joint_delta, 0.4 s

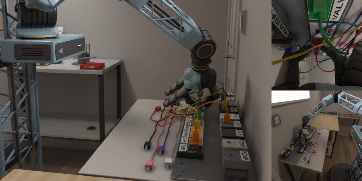R joints 55 72 61 107 136 -39 23, 684 29 57, 2 54 -84, -100 3 0, 23, tips 0 -24 176, 30 123 159, 0 22 178, -30 123 158. Torso joints 596. Base. Camera 673 -1274 394, -17 96 -22, 98 18 0

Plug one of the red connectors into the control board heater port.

R500500500500500500500487t500507500i500502499m500492500r500501499
